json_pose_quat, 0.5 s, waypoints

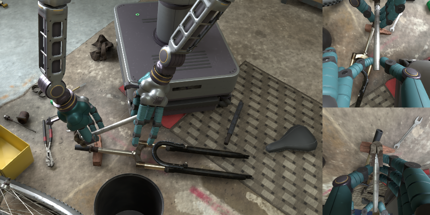R 455 -443 155, -3 35 -94, -100 -8 0, 15, tips 0 -23 232, 37 21 234, 0 20 234, -37 19 234. L 447 -256 222, 3 -37 -93, -100 -6 0, 15, tips 0 24 231, 37 -137 228, 0 -19 234, -37 -125 232. Camera 1372 -420 1402, -62 18 -76, 20 98 7
{"right": {"position": [0.455, -0.443, 0.155], "rotation": [0.120, -0.722, 0.669, 0.131], "gripper": 0.015, "thumb": [0.000, -0.023, 0.232], "index": [0.037, 0.021, 0.234], "middle": [0.000, 0.020, 0.234], "ring": [-0.037, 0.019, 0.234]}, "left": {"position": [0.447, -0.256, 0.222], "rotation": [0.129, 0.715, -0.673, 0.139], "gripper": 0.015, "thumb": [0.000, 0.024, 0.231], "index": [0.037, -0.137, 0.228], "middle": [0.000, -0.019, 0.234], "ring": [-0.037, -0.125, 0.232]}}

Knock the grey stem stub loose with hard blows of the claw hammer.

{"right": {"position": [0.456, -0.444, 0.151], "rotation": [0.119, -0.722, 0.669, 0.127], "gripper": 0.019, "thumb": [0.000, -0.026, 0.231], "index": [0.037, 0.023, 0.234], "middle": [0.000, 0.023, 0.234], "ring": [-0.037, 0.022, 0.234]}, "left": {"position": [0.447, -0.257, 0.218], "rotation": [0.128, 0.715, -0.673, 0.140], "gripper": 0.000, "thumb": [0.000, 0.006, 0.224], "index": [0.037, -0.142, 0.224], "middle": [0.000, 0.009, 0.221], "ring": [-0.037, -0.124, 0.232]}}
